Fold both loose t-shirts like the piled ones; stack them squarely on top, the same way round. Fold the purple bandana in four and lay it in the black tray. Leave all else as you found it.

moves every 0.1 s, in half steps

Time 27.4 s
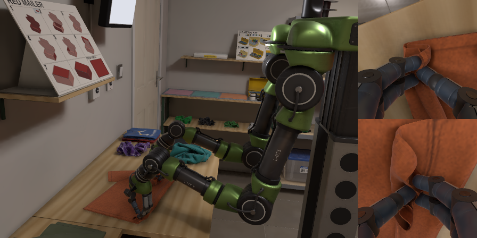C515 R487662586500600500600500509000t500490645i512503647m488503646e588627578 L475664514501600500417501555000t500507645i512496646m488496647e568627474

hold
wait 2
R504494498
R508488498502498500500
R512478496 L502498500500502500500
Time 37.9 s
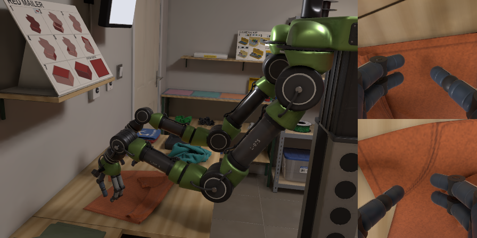C515 R450652600500600500600500505030t500476645i512523646m488523647e552613586 L446651522500600499417500555030t500524646i512477647m488477647e540615484

R468506507500504500500 L464506511
R464510507 L460510513
R462514507500504502500 L458514515500498500500
R460518507500504502500 L458518515
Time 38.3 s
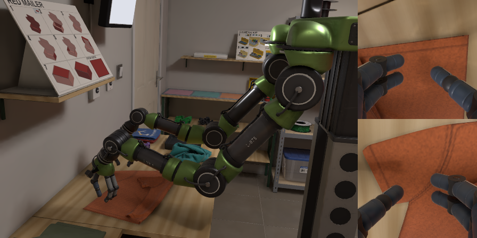C515 R445653601500600500600500503031t500475646i512523646m488523647e547609586 L440653524500600500417500555030t500524646i512477647m488477647e535611485

R462520507 L458520515
R464524509 L460524515
R468528507 L462528513
R472532507 L468532511
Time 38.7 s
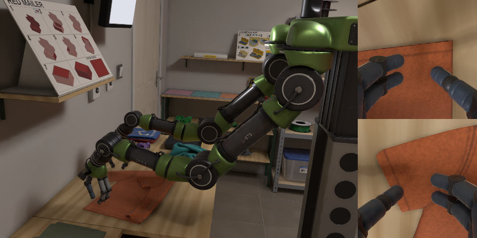C515 R438657603500600500600500502031t500475646i512523646m488523647e541605587 L433657527501600500416501555030t500524646i512477647m488477647e529606488

R476534505 L474534509
R480532503 L478532507
R486528502 L484528506
R492520502 L490520504
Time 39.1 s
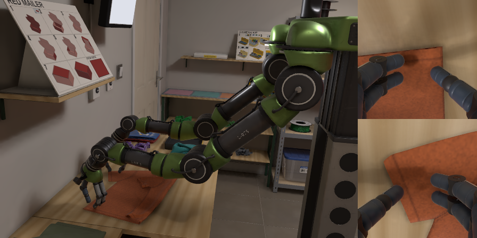C515 R435663603500600500600500502031t500475646i512523646m488523647e538601588 L428663528500600500416500555030t500524646i512477647m488477647e525602489

L496512502
R500504500
hold
hold
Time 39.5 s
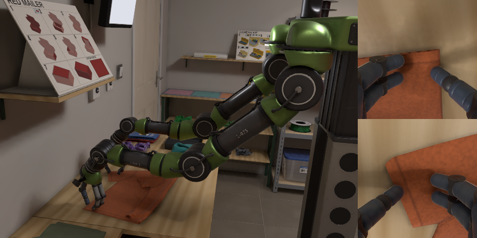C515 R434664604500600500600500502031t500475646i512523646m488523647e537600588 L428664528500600500416500555030t500524646i512477647m488477647e524601489

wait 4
R502496498
hold
hold
R504500498 L504502502
R504504498 L506506504
R506510498 L508512508
R508514498 L508514510
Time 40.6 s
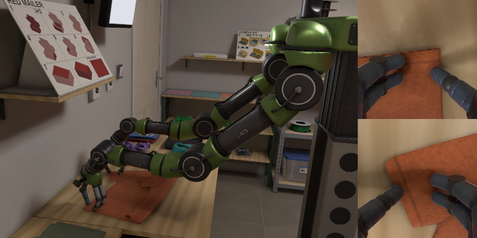C515 R434665603500600500600500502031t500475646i512523646m488523647e537600588 L428665529500600500416500555030t500524646i512477647m488477647e524601490

R508514498 L508514508
R506512498 L506512506
R504512498
R504510498500500498500
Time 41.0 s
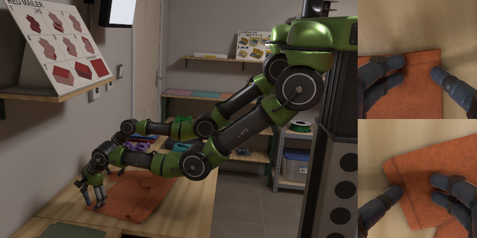C515 R434666603499600500600501502031t500475646i512523646m488523646e537600588 L428666530500600500416500555030t500524645i512477646m488477646e524601490

Rt500501500 L504508500t500501500
R504508498i500500501 Li500499501
hold
L506506500502498500500m500499501
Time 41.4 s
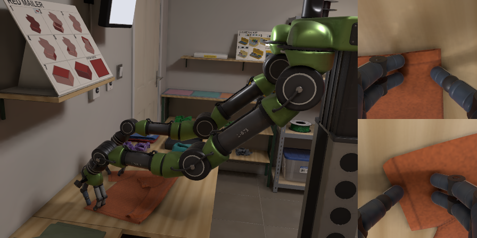C515 R434666603499600500600501502030t500476645i512523647m488523646e537600588 L428666530500600500416500555030t500524645i512477646m488477646e524601491

hold
Rm500500501
L504508500500500500500
Lm500499501
Li500498501
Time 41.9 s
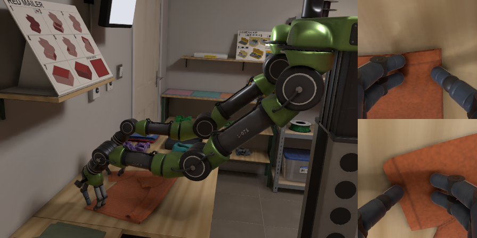C515 R434666603500600500600500502030t500476645i512523647m488523647e537600588 L428666530500600500416500554030t500524645i512478646m488477646e524601490

hold
Rt500505500i500495500m500495500 Lt500495500i500504501m500504500
L504506500m500505500
R504506500t500505500i500495500m500495500 Lt500495500i500505500
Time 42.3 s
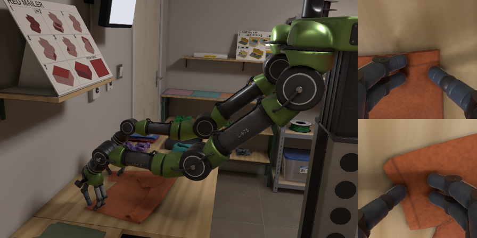C515 R434666603500600500600500502023t500479645i512519647m488519647e537600588 L429666530500600500416500554023t500520645i512480647m488480646e524601491

Rt500505500i500495500m500495500 Lt500495500i500505500m500505500
R504506500t500505500i500495500m500495500 Lt500495500i500505500m500504500
Rt500505500i500495500m500495500 Lt500495500i500504500m500504500
Rt500504500i500495500m500495500 Lt500495500i500504500m500504500
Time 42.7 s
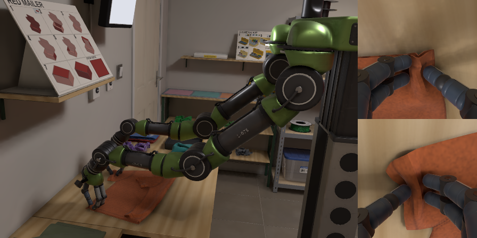C515 R434666603500600500600500502012t500485645i512514647m488514647e537600588 L429666530500600500416500554013t500515645i512486646m488485646e524601491

Rt500504500i500495500m500495500 Lt500495500i500504500m500504500
Rt500504500i500495500m500495500 Lt500495500m500504500
Rt500504500i500495500m500495500 Lt500495500i500503500m500504500
Rt500504500i500495500m500495500 Lt500495500i500503500m500504500
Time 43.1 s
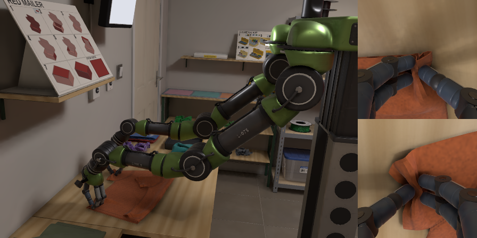C515 R434666603500600500600500502004t500488645i512510647m488510647e537600588 L429666531500600500416499554004t500510645i512489646m488488646e524601490

Rt500505500i500495500m500495500 Lt500495500i500503501m500504500
Ri500494500m500495500 L504508498t500495500i500503501m500504500
Rt500505500i500494500m500494500 Lt500495500i500504500m500505500
Rt500500499i500493499m500494499 L504508498t500499500i500505500m500505500
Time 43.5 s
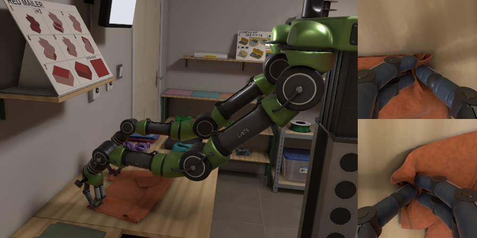C515 R434666603500600500600500502000t500491646i512506648m488506648e537600588 L429666531499600501416499554000t500507647i512491647m488491647e524601490

Rt500506497i500494497m500495497 L504508498i500506500m500506500
Rt500515493i500487494m500488494 Lt500499499m500507499
Rt500523488i500483490m500483491 L502508498t500493497i500504498m500505498
Rt500524487i500481490m500482491 Lt500484493i500510495m500510495
Lt500476488i500516492m500516492
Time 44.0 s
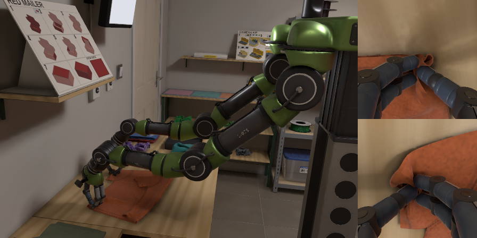C515 R434666603500600500600500502000t500492645i512504647m488504647e537600588 L429666531499600500416499554000t500507646i512493647m488493647e524601490

L504506498t500475486i500518491m500518491
Lt500476486
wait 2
R504500498 L504504498
R506494498 L504502498
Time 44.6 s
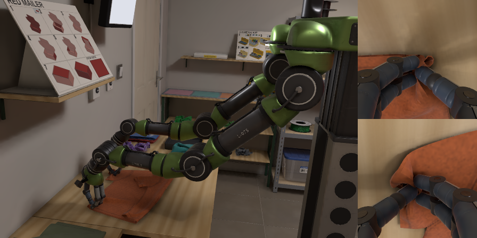C515 R434666603500600500600500502000t500492645i512504647m488504647e537600588 L429666530499600500416499554000t500506646i512494647m488493647e524601490

R508486498500500500500 L504500498
R510476496502500502500 L504496498500500502500
R514466494502500504500 L506492496
R518460492502498506500 L506488496502502504500
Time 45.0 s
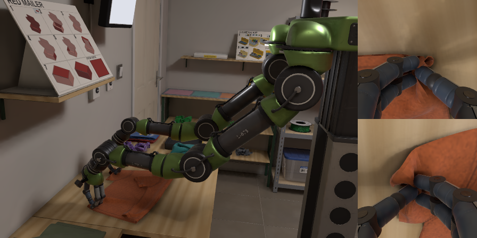C515 R435664603499600501600501502000t500492645i512504647m488504647e539603588 L429666530499600500416499554000t500506646i512494647m488493647e525602490

R522458493502498506500 L506486496502502506500
R526460491502498506500 L506486496502500506500
R528462489502498508500 L506486496504500508500
R532466489504498508500 L506486496504500510500
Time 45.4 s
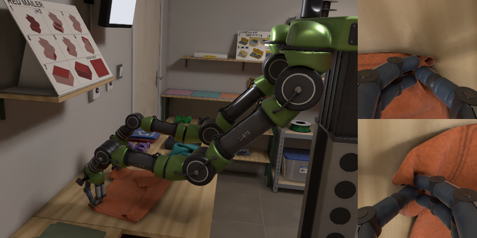C515 R439657602495600502600505503000t500492645i512504647m488504647e545607586 L429664530496600502416496554000t500506646i512494646m488493647e528605489

R534468487504496510500 L510488496504500510500
R536470485504496510500 L510488496504500510500
R538474485504496512500 L512490496504500512500
R540476483506496512500 L512490496504500512500
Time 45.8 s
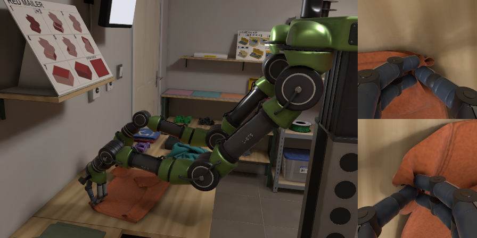C515 R444653600489599504599510505000t500492645i512504647m488504647e552613585 L430662530490599504417490554000t500506646i512494646m488493647e532608488

R542480483506496512500 L514492494504500514500
R542482483506496512500 L514492494506500514500
R544486483506496512500 L516494494506500514500
R545488481506496514500 L516494494506500516500
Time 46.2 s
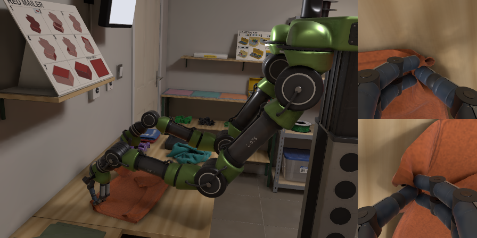C515 R450650597482598506598517508000t500492645i512504647m488504647e561618583 L432661529483598506418482554000t500506646i512494646m488493647e537613486

R545494481508496516500 L520498493506500516500
R544500483508496518500 L520498493508500518500
R544508483508496518500 L522500493508502518500
R544516483507496520500 L520500493507502520500
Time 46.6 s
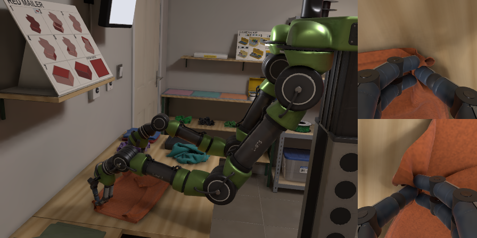C515 R457650595473596510596526511000t500492645i512504647m488504647e572623580 L435660528474596510420473553000t500506646i512494646m488494647e544617483

R542520483507496520500 L522502493505502520500
R540524485508496518500 L522502493505502520500
R538526485508498516500 L520502493506502518500
R538526487508498516500 L520502493506502518500
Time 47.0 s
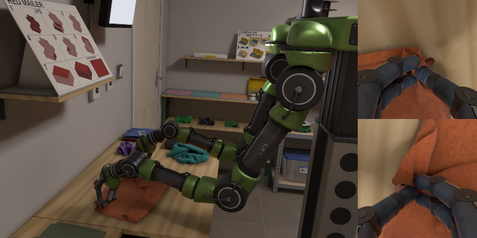C515 R462652593464593512593534514000t500492645i512504647m488504647e583627578 L437661527465593512423464553000t500506646i512494646m488494647e552621480

R538528487508498516500 L518504492506502516500
R536528487506498514500 L518504492504502514500
R532528489506498512500 L516506494504502512500
R526526491504498510500 L514506494502502510500
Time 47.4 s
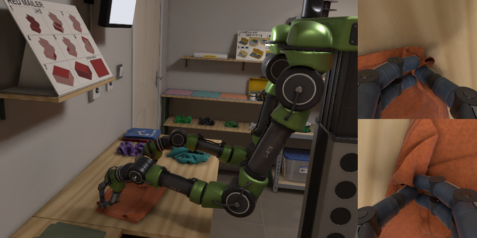C515 R468657591456589516590541516000t500492645i512504647m488504647e593628577 L440662526457589516428455553000t500506646i512494646m488494647e558624478

R520522493504498508500 L510506496502500508500
R516518494 L508504498502500506500
L506502498
hold
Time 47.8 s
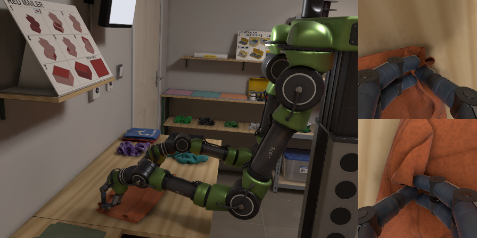C515 R471661590453587517588544517000t500492645i512504647m488504647e598629577 L441662526453587516430452553000t500506646i512494646m488494647e560624477

hold
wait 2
R504498498
R508498496
R512498494
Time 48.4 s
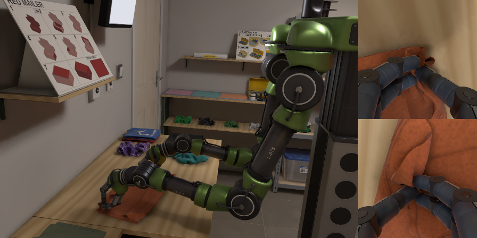C515 R471661590453587517588544517000t500492645i512504647m488504647e599629577 L441662526453587517430452553000t500506646i512494646m488494647e561625477

R516498494 L504498498
R520498495
R522498493
R524496493 L504496498
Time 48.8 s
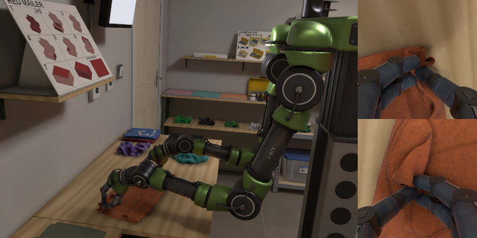C515 R474661589453587517588544517000t500492645i512504647m488504647e601629576 L441662526453587517430452553000t500506646i512494646m488494647e561625477

R524496491
R524496493500498500500
R522498493 L502498498
R518498494 L502498498
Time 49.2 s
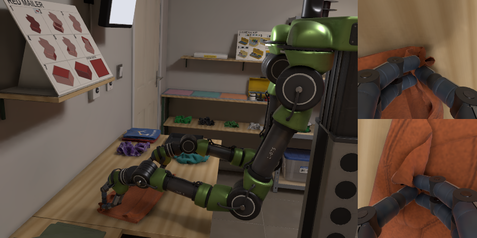C515 R477660588453587516588544518000t500492645i512504647m488504647e605629576 L442662525453587517430452553000t500506646i512494646m488494647e561625477

R514498494
L502498498
hold
hold
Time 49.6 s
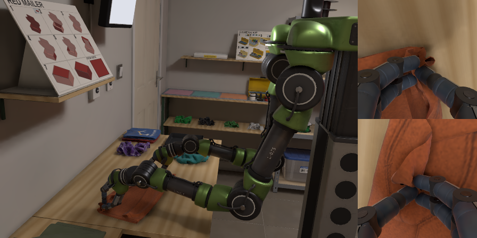C515 R479660587453587516588544518000t500492645i512504647m488504647e606629576 L442662525453587517430452553000t500506646i512494646m488494647e561625476

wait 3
Ri500482491m500483491 L502498500498500500500
R504498500498500496500t500514492i500490494m500491494 L504498498498500496500t500486491i500509494m500510494
R506500498498500492500t500498498i500505498m500506498 L504498498496500492500t500503497i500495498m500496498
R508500498496500486500t500487500i500516500m500516500 L506498496494500488500t500515500i500486500m500487500
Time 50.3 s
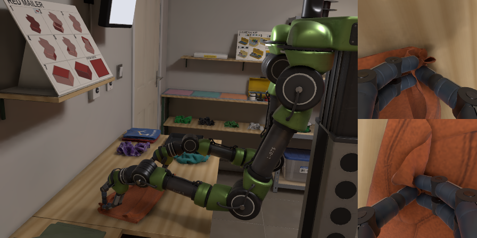C515 R479660587455588516589543518000t500492644i512505646m488505646e606629576 L442662525455588516429454553000t500506645i512493645m488493646e561625477

R512500496494500482500t500484502i500517501m500517501 L508498496494500484500t500517501i500485501m500485501
R514500496493500480500t500487502 L510498494493500480500
R516500494493500478500t500495500i500505500 L510498494493500478500i500495501
R518500494493500478500t500499500m500502500 L512500492493500476500t500501500m500499500
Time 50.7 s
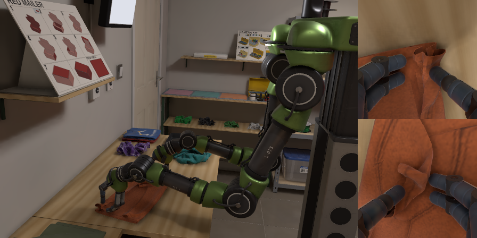C515 R481661586465593512593533517027t500477645i512521647m488521647e603629576 L444662524465593512424464555027t500523646i512479647m488478647e558624478

R522502493493500478500 L514500490493500476500
R526502493493500478500 L516500490491500478500
R528502491493500476500 L518502488491500478500
R532502491493498476500 L520502489491500478500
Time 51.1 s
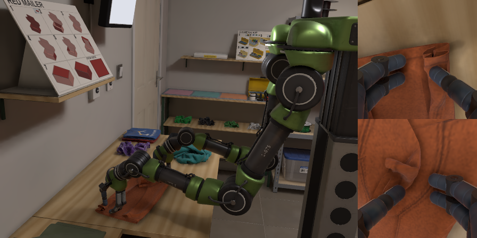C515 R485662585477597509596522515027t500477646i512521646m488522646e600629576 L446663523477597508421477556027t500522646i512478647m488479647e554622479

R534500491493498478500 L520500489493500478500
R536500491493498480500 L522500489493500478500
R536500489493498480500 L524500489495500480500
R536500489494498482500 L526498489494500482500
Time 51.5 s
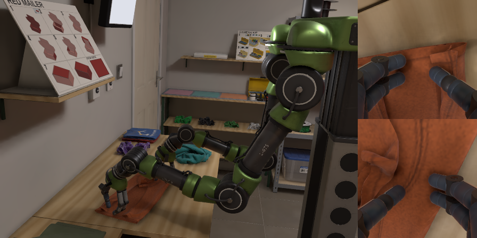C515 R491662583488599504598511516027t500477646i512521646m488522646e599629577 L450663521488599504419488557027t500522646i512479647m488479647e552621480

R536498489494498484500 L526498489494500484500
R538498491494496486500 L526498489494500486500
R538498489494496486500 L526498489494500488500
R538498489496496488500 L528498489496500488500
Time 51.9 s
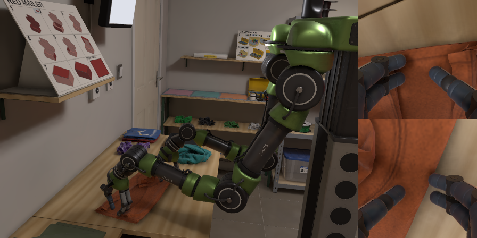C515 R497662582496600501598504518027t500477646i512521646m488522646e600629576 L454663519496600501418496557027t500522646i512479647m488479647e551621480

R538498487498496490500 L530496487
R536496485498494494500 L532494487498500494500
R532488485 L532488487498502496500
R528480485500494498500 L530480489
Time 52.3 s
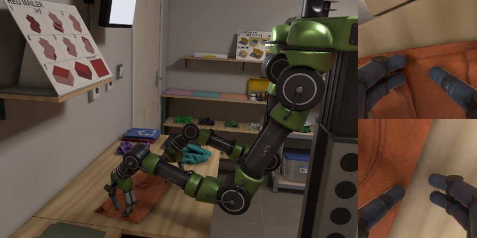C515 R502661580499600501598501520027t500477646i512521646m488522646e603629576 L459662517499600500418499558027t500522646i512479647m488479647e553622479

R524474485 L526474491500504498500
R520470485500494500500 L522468493500504500500
R514466486 L518464494500506500500
R512464486500496500500 L516464494500506500500
